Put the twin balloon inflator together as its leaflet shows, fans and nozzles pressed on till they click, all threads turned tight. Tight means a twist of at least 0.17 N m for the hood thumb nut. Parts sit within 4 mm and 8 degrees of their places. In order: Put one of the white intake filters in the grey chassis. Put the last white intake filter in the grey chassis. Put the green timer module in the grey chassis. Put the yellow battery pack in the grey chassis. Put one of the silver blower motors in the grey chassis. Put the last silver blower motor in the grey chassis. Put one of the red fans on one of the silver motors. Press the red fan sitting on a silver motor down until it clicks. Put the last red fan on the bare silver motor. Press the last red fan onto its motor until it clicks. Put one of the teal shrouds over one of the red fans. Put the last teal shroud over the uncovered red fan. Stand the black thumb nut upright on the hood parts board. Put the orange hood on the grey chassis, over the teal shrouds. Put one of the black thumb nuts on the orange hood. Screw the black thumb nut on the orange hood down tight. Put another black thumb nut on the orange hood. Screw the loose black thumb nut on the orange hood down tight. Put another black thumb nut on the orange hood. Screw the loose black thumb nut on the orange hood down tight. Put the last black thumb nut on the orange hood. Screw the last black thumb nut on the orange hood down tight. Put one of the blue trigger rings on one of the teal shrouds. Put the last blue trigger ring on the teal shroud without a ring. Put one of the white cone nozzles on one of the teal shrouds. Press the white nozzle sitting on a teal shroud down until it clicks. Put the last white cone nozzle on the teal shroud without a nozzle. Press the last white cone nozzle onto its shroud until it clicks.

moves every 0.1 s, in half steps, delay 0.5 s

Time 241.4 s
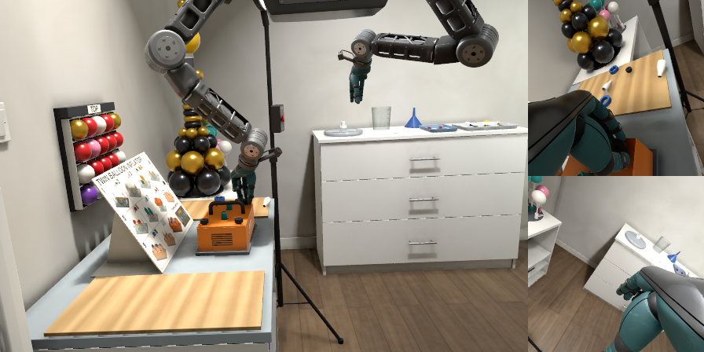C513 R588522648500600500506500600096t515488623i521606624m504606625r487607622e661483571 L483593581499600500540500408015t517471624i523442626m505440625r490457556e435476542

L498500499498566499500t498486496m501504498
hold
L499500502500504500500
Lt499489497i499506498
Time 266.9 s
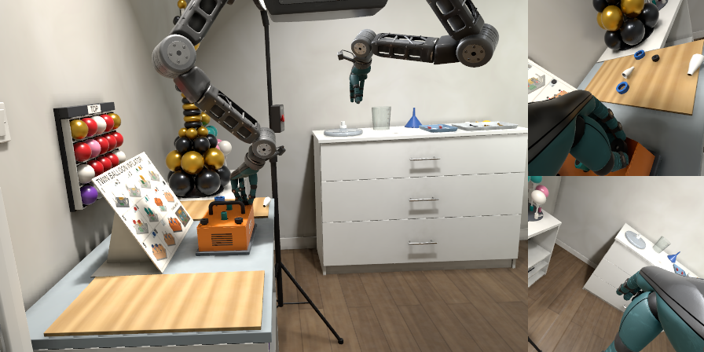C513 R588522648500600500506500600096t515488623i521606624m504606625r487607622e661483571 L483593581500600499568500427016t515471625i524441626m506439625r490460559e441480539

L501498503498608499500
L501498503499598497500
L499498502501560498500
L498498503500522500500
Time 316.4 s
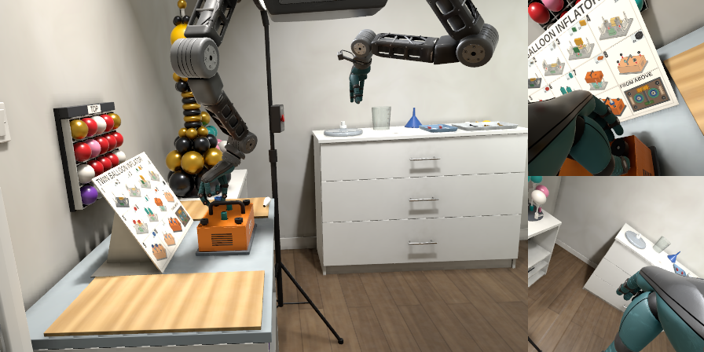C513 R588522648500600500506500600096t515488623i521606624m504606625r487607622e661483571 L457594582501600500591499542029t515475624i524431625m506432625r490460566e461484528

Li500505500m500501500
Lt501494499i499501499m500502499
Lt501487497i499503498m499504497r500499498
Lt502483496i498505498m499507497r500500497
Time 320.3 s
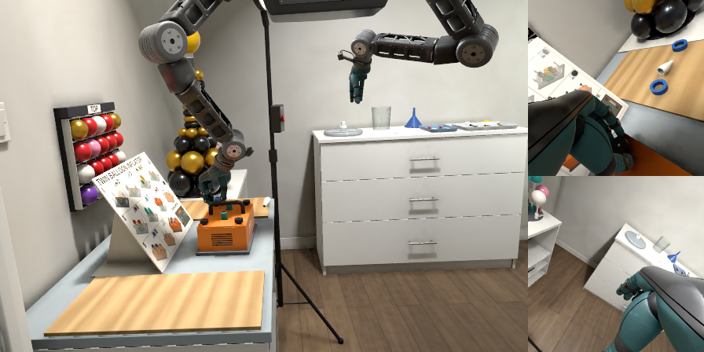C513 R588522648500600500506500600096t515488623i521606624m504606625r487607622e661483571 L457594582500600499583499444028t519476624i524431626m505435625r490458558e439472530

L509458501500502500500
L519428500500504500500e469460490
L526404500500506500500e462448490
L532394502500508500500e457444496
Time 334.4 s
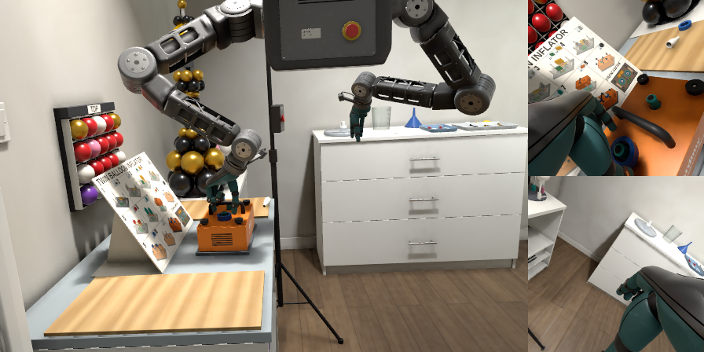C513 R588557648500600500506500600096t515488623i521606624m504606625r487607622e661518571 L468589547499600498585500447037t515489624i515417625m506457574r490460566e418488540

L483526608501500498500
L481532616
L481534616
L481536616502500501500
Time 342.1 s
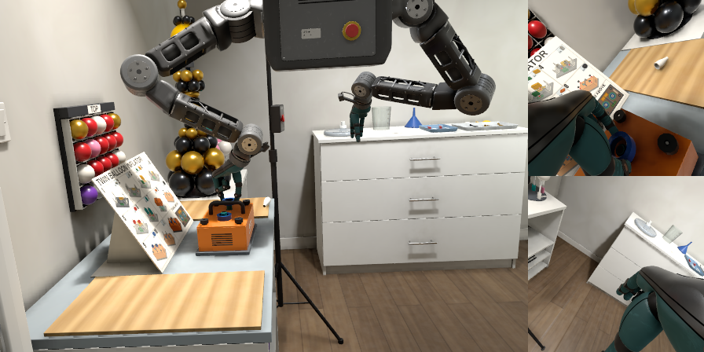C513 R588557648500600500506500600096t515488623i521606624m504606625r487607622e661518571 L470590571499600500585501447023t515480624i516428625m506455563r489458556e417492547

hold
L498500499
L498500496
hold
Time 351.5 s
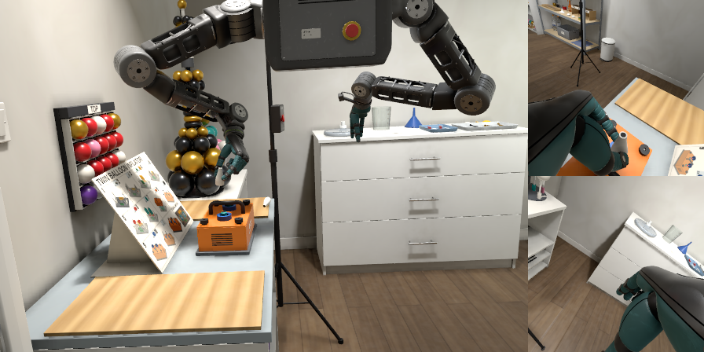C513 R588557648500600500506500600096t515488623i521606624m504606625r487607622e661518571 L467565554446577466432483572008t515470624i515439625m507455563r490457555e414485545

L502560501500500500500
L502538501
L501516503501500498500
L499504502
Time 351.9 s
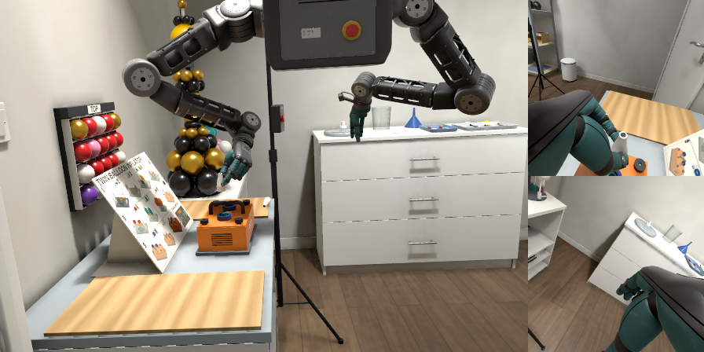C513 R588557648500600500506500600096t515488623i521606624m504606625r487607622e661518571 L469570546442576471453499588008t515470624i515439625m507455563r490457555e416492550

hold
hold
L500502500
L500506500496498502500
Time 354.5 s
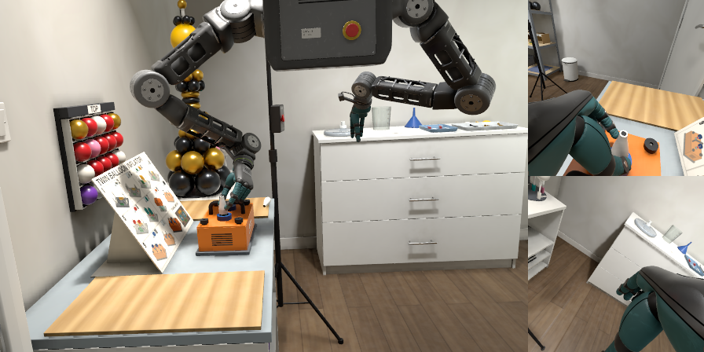C513 R588557648500600500506500600096t515488623i521606624m504606625r487607622e661518571 L469586546448581472453500588020t516479625i515430626m507456566r490458558e420499549

L497498501510498480500t500495500i500506500
L498500499503498492500i500506500
Lt499496500i500507500
Lt500498499i500504499
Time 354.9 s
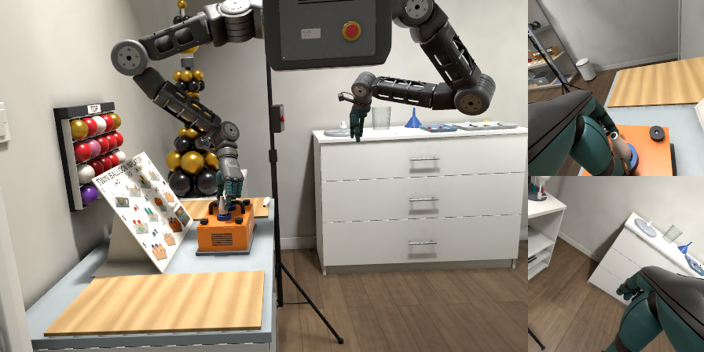C513 R587557648500600500506500600096t515488623i521606624m504606625r487607622e661518571 L468586546483598492453499588020t515478625i515429626m507457573r490459565e407475561

Lt501491497i502510496m500500499r500500498
Lt502484495i503515494m500500497r500500497
Lt502482494i503516494
Lm500500497r500500497
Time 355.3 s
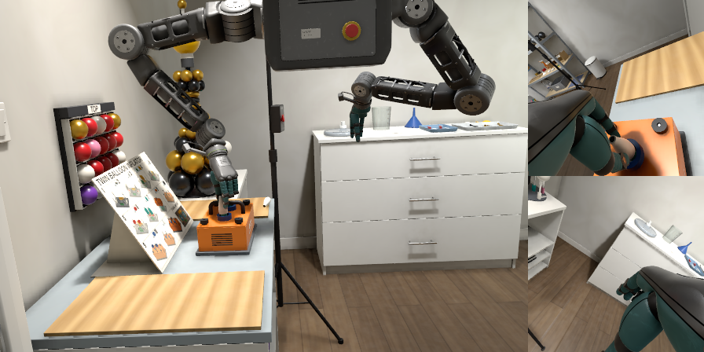C513 R587557648500600500506500600096t515488623i521606624m504606625r487607622e661518571 L468585547500600500452500588009t515471625i515436626m507457574r490460566e405467571

Lt501482494i502517494m500500497r500500497
L502502501t501486496i501514495m500500497
L504504500i502514495m500500497r500500497e501506498
L506510502m500500497
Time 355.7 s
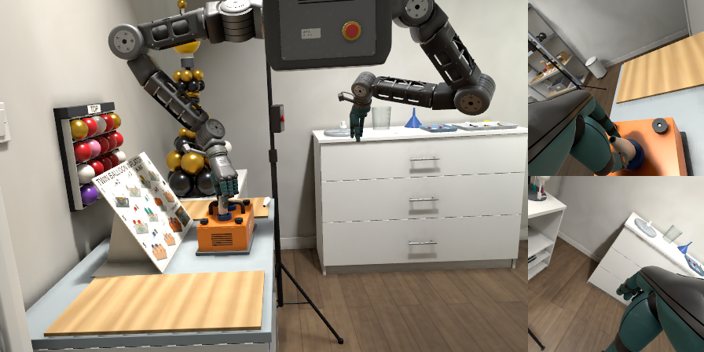C513 R588557648500600500506500600096t515488623i521606624m504606625r487607622e661518571 L468585547500600500452500588008t515470624i516439625m507457573r490460564e405467571

L506516502502502501500t502485496m500500497r500499497
L503520499t502482494i503518494m500500497
L500524500500500500500t503478493i504521492m500500497r500499498
L499524502t503475491i504523490m500499498r500499498
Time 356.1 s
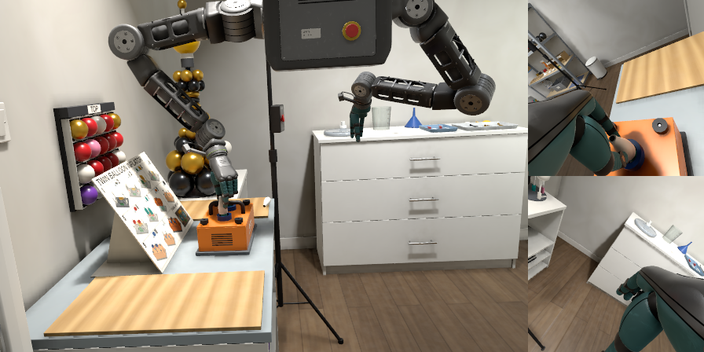C513 R587557648500600500506500600096t515488623i521606624m504606625r487607622e661518571 L468585547500600500452500588007t515469624i515439625m507456569r490460561e405467571

L496524502t504473490i505527488
Lt504470488i504530486r499499499
Lt505468486i506530485
Lr500499500
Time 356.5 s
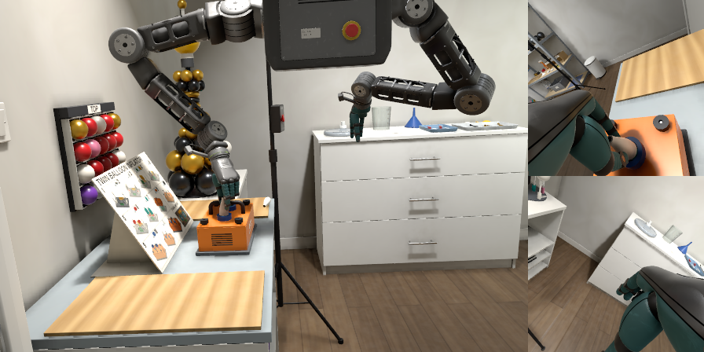C513 R587557648500600500506500600096t515488623i521606624m504606625r487607622e661518571 L469587547500600500453500588007t515470624i516439625m507456565r490459558e405470569

hold
Lt504474490i505525489
L499506502t502490497i502510497
L500498500t500501500i500499500
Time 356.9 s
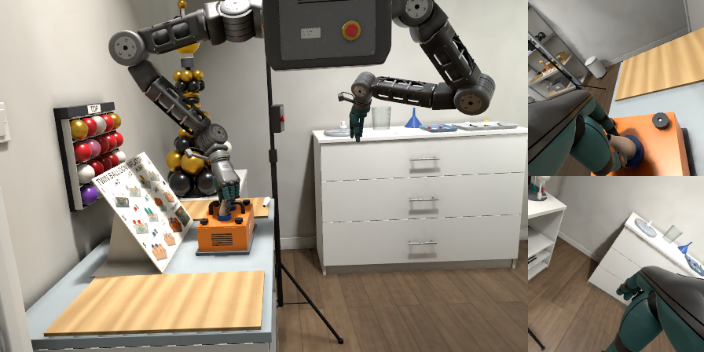C513 R587557648500600500506500600096t515488623i521606624m504606625r487607622e661518571 L470589547500600500453500588007t514469624i516440624m507456563r490458556e406472567

L500498500t500503500i500497500
L500498500t500504500i500495500
L500486500t501508500i500491500m500501504r500502504
L500470500t501505500i500493500m500501507r500501505
L501448503t501506501i499493501m500501507r500501505
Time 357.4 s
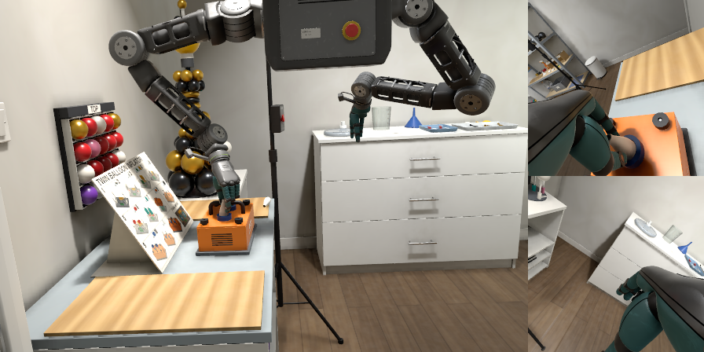C513 R587557648500600500506500600096t515488623i521606624m504606625r487607622e661518571 L469589547500600500453500588007t514469624i516439625m507455563r490457556e406471568

L501434506m499500506r500501505
L507444523504494498500m499500504r500501505
L515468547510488495500i500499500r500501504
L524500574516482494500m500500502
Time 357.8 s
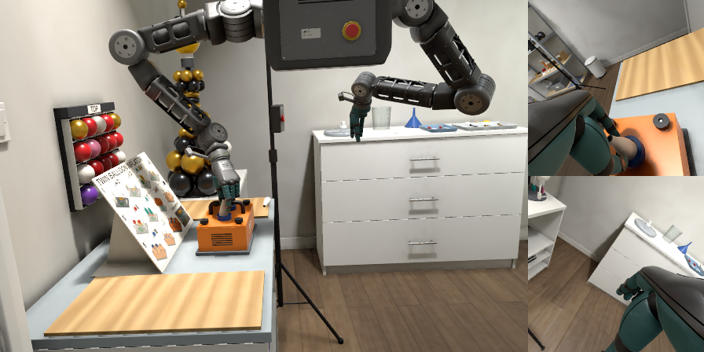C513 R588557648500600500506500600096t515488623i521606624m504606625r487607622e661518571 L470588547500600500453500588015t514474624i516433625m507456564r490457557e405470569

L530524595520476491500
L532536606524474489500
L534538607524474489500
L534538607523476486500
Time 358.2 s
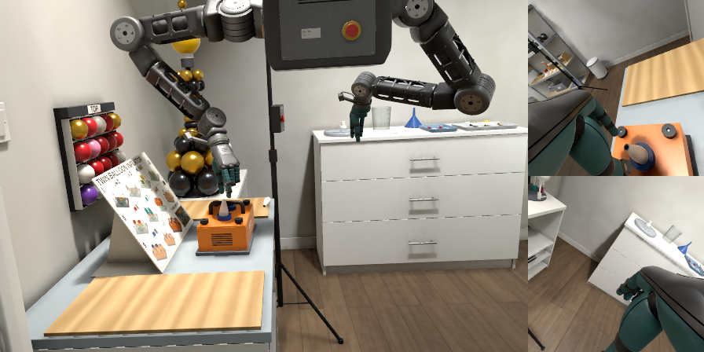C513 R587557648500600500506500600096t515488623i521606624m504606625r487607622e661518571 L470576549500600501451499587023t515480625i515426626m506457572r490459564e405459581

L534538607523476486500
L533538609521476485500
L534538607522476483500
L534538607523476482500
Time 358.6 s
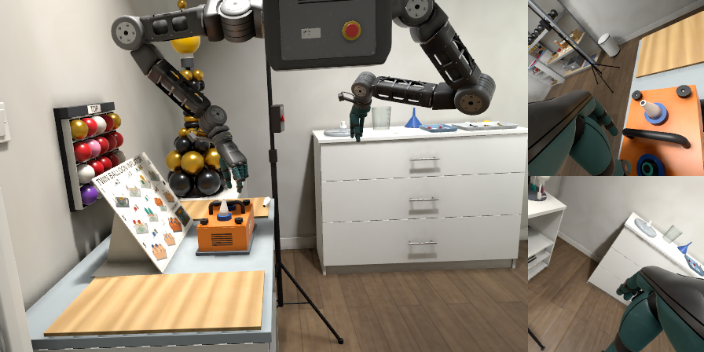C513 R588557648500600500506500600096t515488623i521606624m504606625r487607622e661518571 L476579568505599515438491578024t515480625i515426626m506457574r490460566e405459581

L534538607521476482500
L533538609519478481500
L534536607520478480500
L532536606521478478500
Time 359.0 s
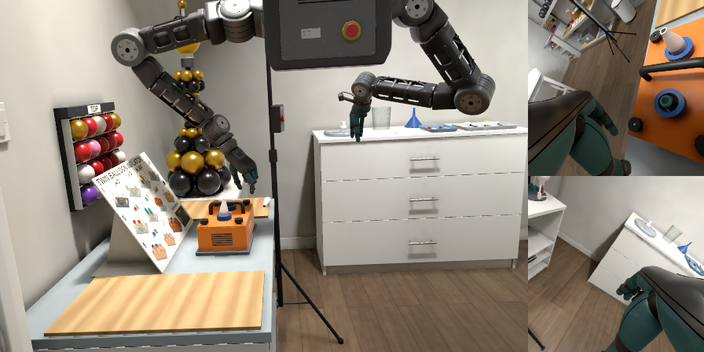C513 R587557648500600500506500600096t515488623i521606624m504606625r487607622e661518571 L484586592510594532424487563024t515480625i515426626m506457574r490460566e406471572

L531536600518480479500
L525530580515484484500
L519520555512490489500
L509510527506496494500
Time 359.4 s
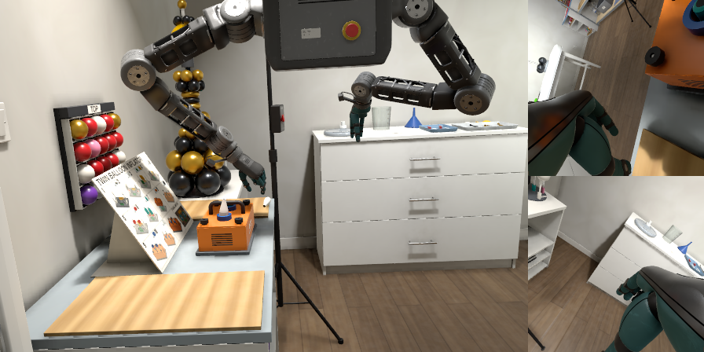C513 R587557648500600500506500600096t515488623i521606624m504606625r487607622e661518571 L491594616516586548412490547024t515480625i515426626m506457574r490460566e412489565

hold
hold
hold
hold
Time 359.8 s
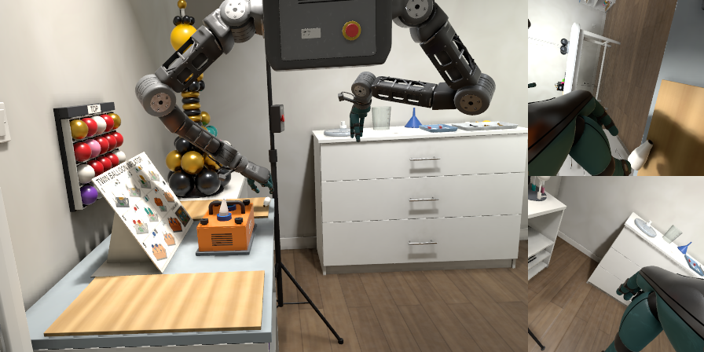C513 R588557648500600500506500600096t515488623i521606624m504606625r487607622e661518571 L497601637520576561406498533024t515480625i515426626m506457574r490460566e423507561

hold
L500512500500498500500
L500524500
L500536500500498500500
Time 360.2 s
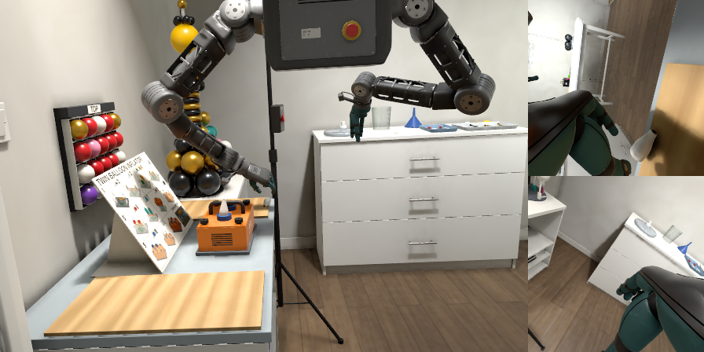C513 R587557648500600500506500600096t515488623i521606624m504606625r487607622e661518571 L499602641521574564405500531024t515480625i515426626m506457574r490460566e427510561

L500542500500498500500t500494500i500506500
L500536500
L500526500t500494500i500506500
L499514502t500495500i500506500
Lt500495500i500506500
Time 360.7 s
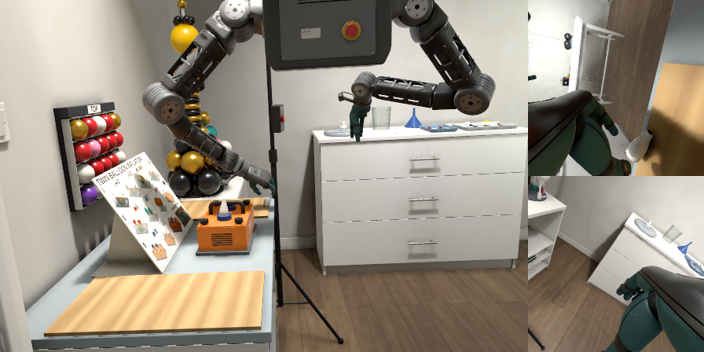C513 R587557648500600500506500600096t515488623i521606624m504606625r487607622e661518571 L498604641520574564405500530024t515480625i515426626m506457574r490460566e428512560

Lt500495500i500507500
Lt500495500i500507500
Lt501496498i501505498
Lt501489496i502511496m500500498r500500498
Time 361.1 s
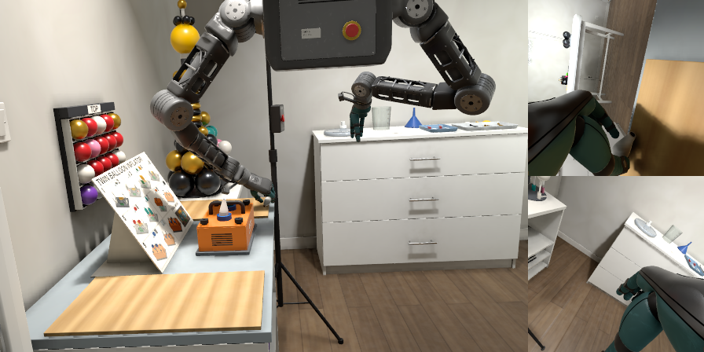C513 R588557648500600500506500600096t515488623i521606624m504606625r487607622e661518571 L499612641520574564404500530016t515475625i515431626m506457574r490460566e434517559

Lt502483494i503516494m500500497r500500497
Lt501482494i502516494
Li502517494m500500497r500500497
Lt501483495m500500497r500500497
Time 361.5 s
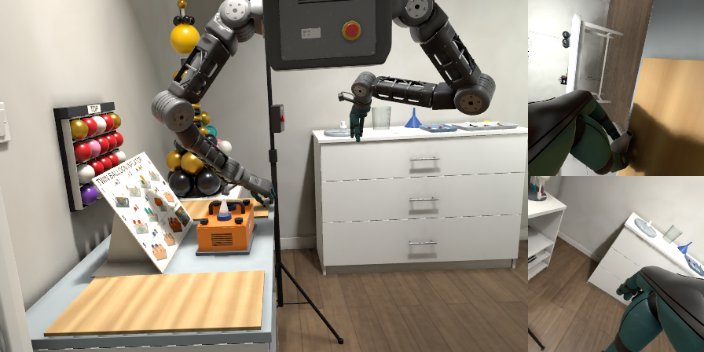C513 R587557648500600500506500600096t515488623i521606624m504606625r487607622e661518571 L498613641520574564404500530009t515471625i515436626m506457574r490460566e434517559

L498498499m500500497
L496486491495500504500m500500497r500500497
L493474481486502510500
L487468468479504518500m500500497r500499497
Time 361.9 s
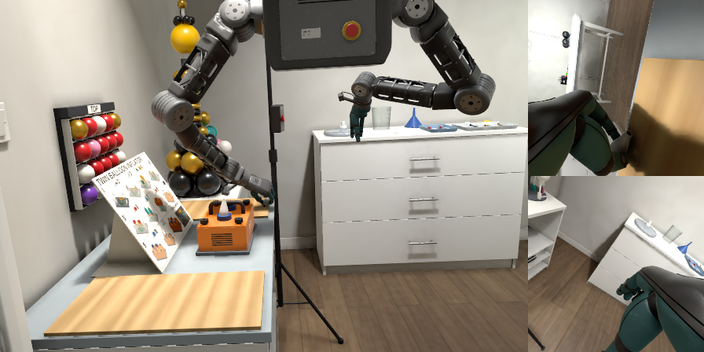C513 R588557648500600500506500600096t515488623i521606624m504606625r487607622e661518571 L498613641520574564404500530008t515470624i515438625m506457572r490460563e434517559

L483466456473506523500
L483466449469506526500m500500497r500499498e456450529
L480462438462506530500
L472456418448510540500
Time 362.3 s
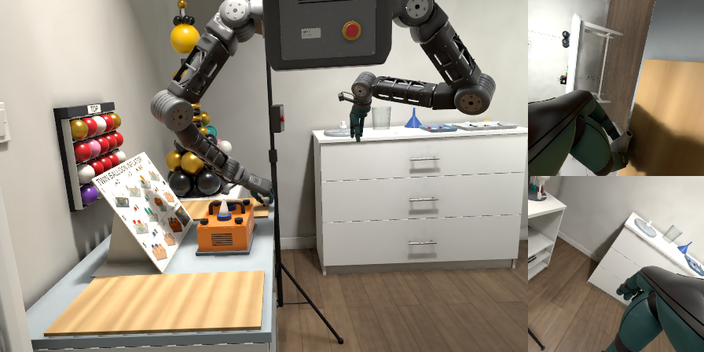C513 R588557648500600500506500600096t515488623i521606624m504606625r487607622e661518571 L498611640519575563404499529008t515470624i515438625m506456568r490459560e432516560

L463448405437512547500m500499498r500498499
L459446400431514549500
L460448399428514546500
L461450397427514544500
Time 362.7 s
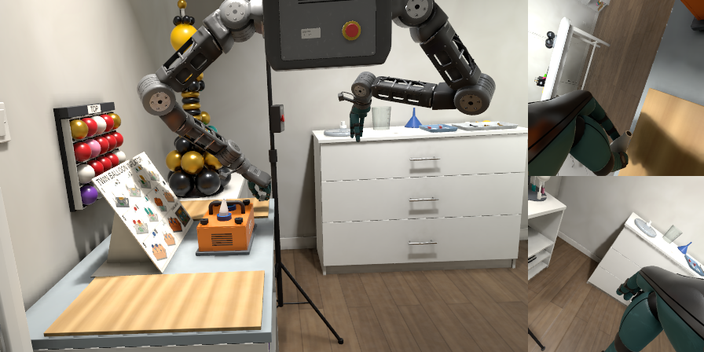C513 R587557648500600500506500600096t515488623i521606624m504606625r487607622e661518571 L495605631508587548407490535008t515470624i515438625m506456565r490458557e421504568

L462450395425514540500
L462452395423512539500
L465460399425510535500
L469476411431506530500
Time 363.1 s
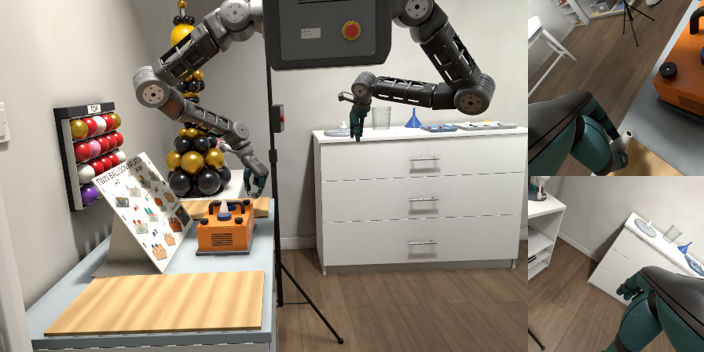C513 R587557648500600500506500600096t515488623i521606624m504606625r487607622e661518571 L487595610481598509415479549008t515470624i515438625m507456563r490457555e417499573

L476494433447504521500e521524511
L487510461469502511500e514514519
L495516485487500506500e510510514
L499512494
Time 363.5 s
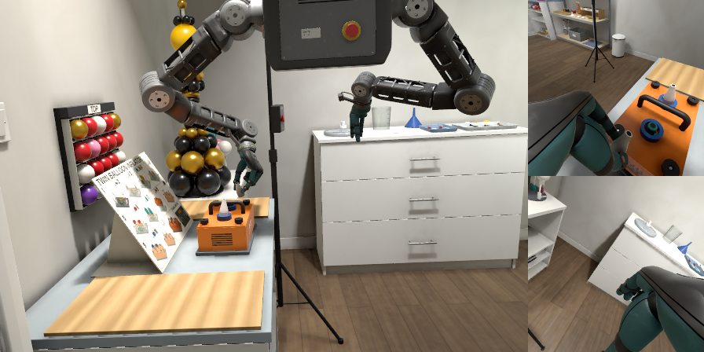C513 R587557648500600500506500600096t515488623i521606624m504606625r487607622e661518571 L477584587452580464427486567008t515470624i515438625m507455562r490456555e420504577

L501504498500500500500
hold
hold
L500502500
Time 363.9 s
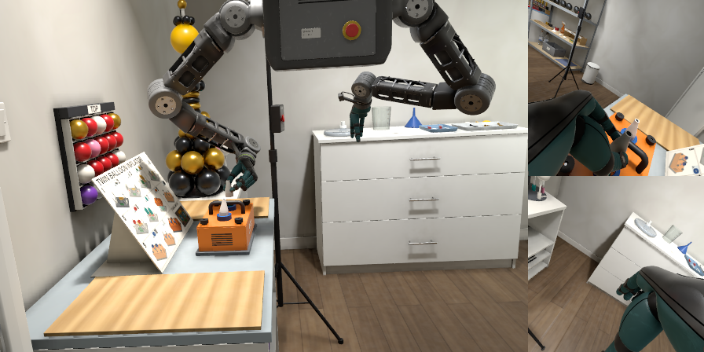C513 R588557648500600500506500600096t515488623i521606624m504606625r487607622e661518571 L471581571439553441431501572008t515470624i515438625m507455562r490456555e425509579

L500506500502502501500
L499510502502502504500
L502512501
L502512501
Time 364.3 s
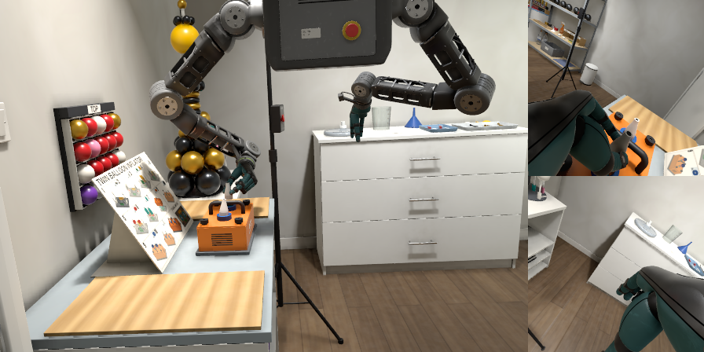C513 R587557648500600500506500600096t515488623i521606624m504606625r487607622e661518571 L471582571438551440431501572008t515470624i515438625m507455562r490456555e425510579

L500512500
L499512502
L500510500
L500510500501502498500
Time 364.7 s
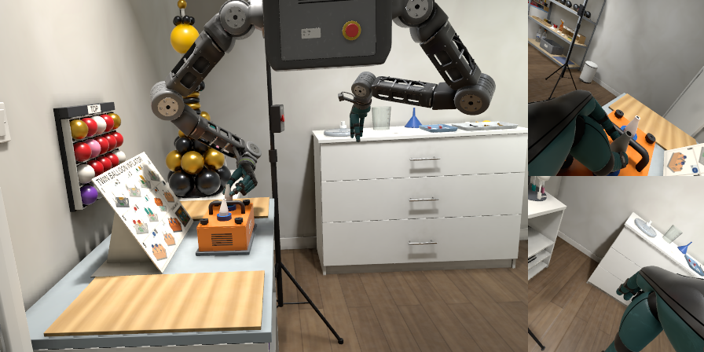C513 R588557648500600500506500600096t515488623i521606624m504606625r487607622e661518571 L471584571437550441431500573008t515470624i515438625m507455562r490456555e426510579

hold
hold
L500500500t500484495i502515495
Lt500493498i501507498
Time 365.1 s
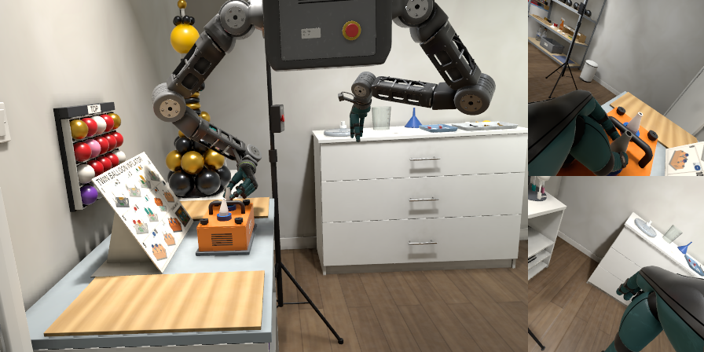C513 R588557648500600500506500600096t515488623i521606624m504606625r487607622e661518571 L471586571437550441431499573008t515470624i515438625m507455562r490456555e427511580

L500500500t500501500i500499500
L500498500502500497500t500503500i500497500
L498496499513500487500t500504500i500496500
L495494497527500472500t500508500i500492500m500500502r500502503
L490490494545498452500t500506500m500502507r500503506
L489488491556498438500t500503500m500501509r500502507
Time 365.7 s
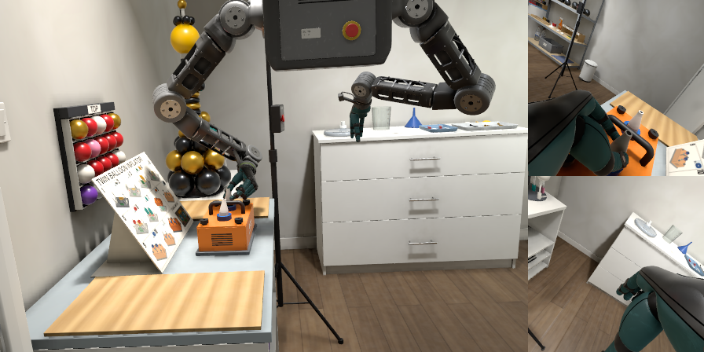C513 R587557648500600500506500600096t515488623i521606624m504606625r487607622e661518571 L471587571437551442432500573009t516470624i515438625m507455562r490456555e428512580

L489488491558500435500m500501507r500501506
L491490492556500438500t500497500i500502500m500499506r500501505
L493492493549500446500t500495500i500505500
L492494495540500456500
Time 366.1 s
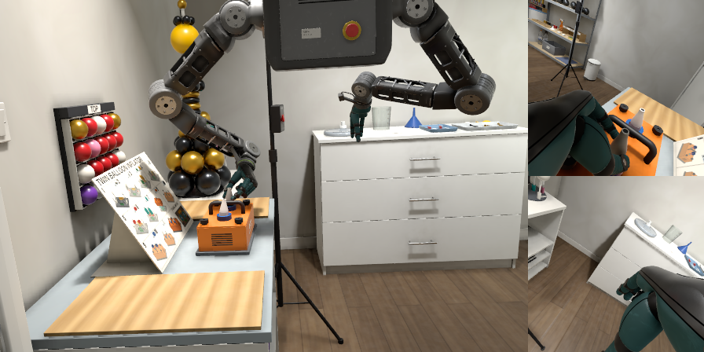C513 R588557648500600500506500600096t515488623i521606624m504606625r487607622e661518571 L471587571443563448432499573016t515475624i515433625m507455563r490457556e423507578

L495498497524500473500t500496500i500505500
Lt500497500i500505500
Lt499497500i500505500
L500500500500500500500t499497500i500505500
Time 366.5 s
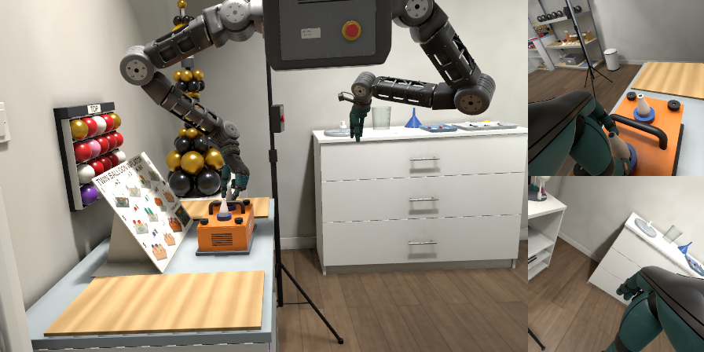C513 R587557648500600500506500600096t515488623i521606624m504606625r487607622e661518571 L471586570479596481432500573020t516478624i515428625m507457572r490460564e408479575

Lt499496500
L498500499t501496499i501505498m500500499
Lt502490497i502511496m500500497r500499498
Lt502484495i503517494r500500497
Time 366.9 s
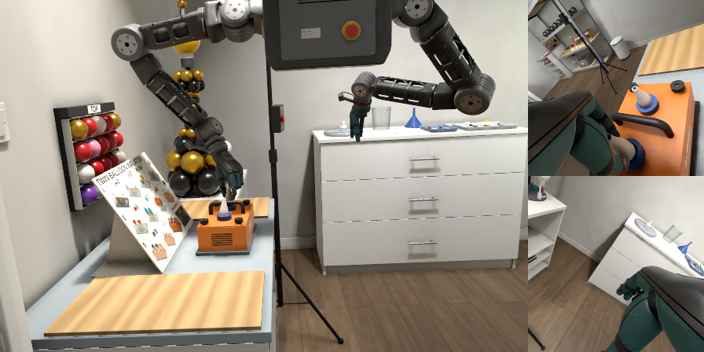C513 R587557648500600500506500600096t515488623i521606624m504606625r487607622e661518571 L470585571500600500432500573012t516473624i515435626m507456574r490460566e405466578

Lt501482494m500500497r500500497
L501504498t502473490i504525489m500500497r500500497
L501508498t503469487i505530486m500500497r500500497
L501516498t504469487i505531485m500500497r500500497
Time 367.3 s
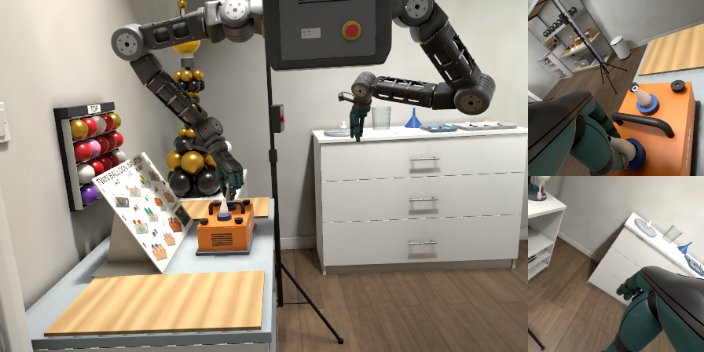C513 R588557648500600500506500600096t515488623i521606624m504606625r487607622e661518571 L470585571500600500432500573009t515471625i515437626m507456574r490460566e405466578

L501524498t505469487m500500497r500499497
L503526499m500500497r500499497
L501528498t505469487i506531485m500500497
L503524499
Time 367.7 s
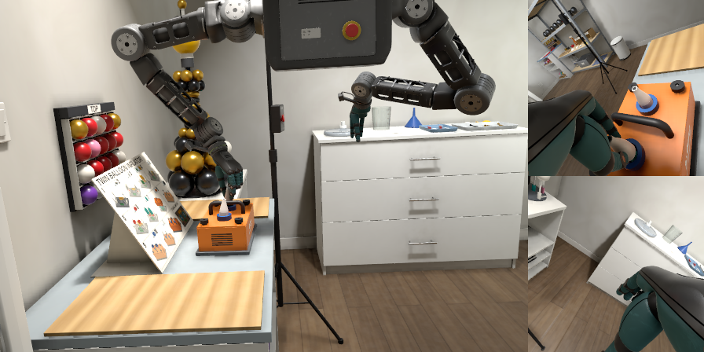C513 R587557648500600500506500600096t515488623i521606624m504606625r487607622e661518571 L470586570500600500432500573007t515470624i517439625m507456571r490460562e405466577

Lm500500497r500499499
hold
hold
L501508498t503479493i504521492
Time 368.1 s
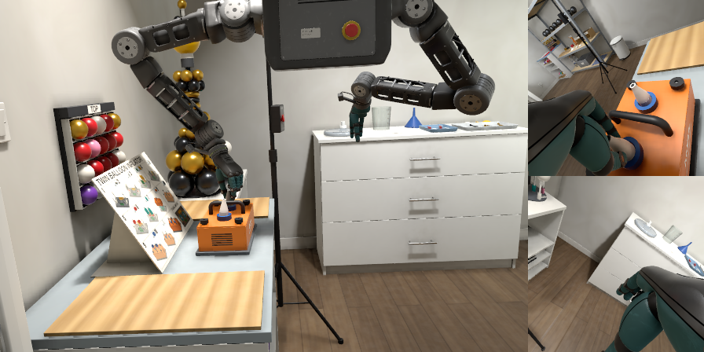C513 R587557648500600500506500600096t515488623i521606624m504606625r487607622e661518571 L470588570500600500432500573007t514469624i515439625m507456567r490459558e405469576

L501498498t501495499i501505499m500500501
L500498500t500502500i499499500
L498498499t499503500i498497500
L500488500t500506500i499493500m500500501r500501501
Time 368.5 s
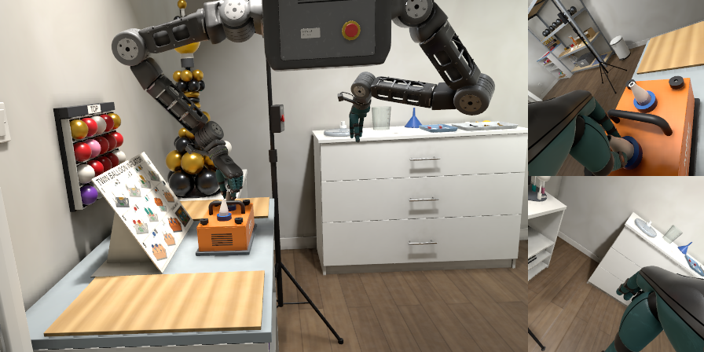C513 R587557648500600500506500600096t515488623i521606624m504606625r487607622e661518571 L470589570500600500432500573007t514469624i516439625m507456563r490458557e405469576

L500474500t500501500i499498500m500500502r500501503
L500452500t501508500i499490500m500501505r500501505
L502432501t501519500i499480500m500500506r500501506
L503416502t501520500i500479500m499500506r500501505
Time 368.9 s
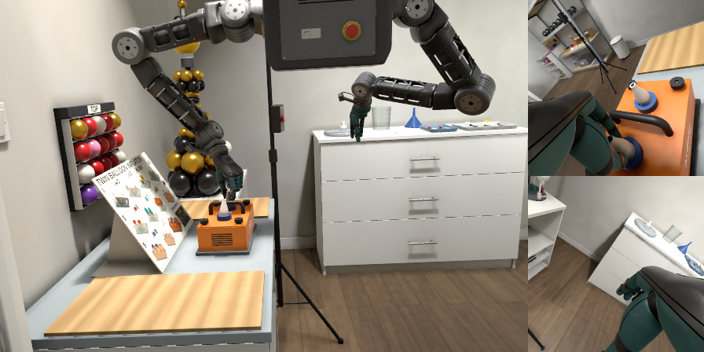C513 R588557648500600500506500600096t515488623i521606624m504606625r487607622e661518571 L471588570500600500432500573009t514471624i517438625m507456564r490458557e405468577

L505414503m499500505r500500504
L506430502
L504452500m500500502
L503476499r500500501
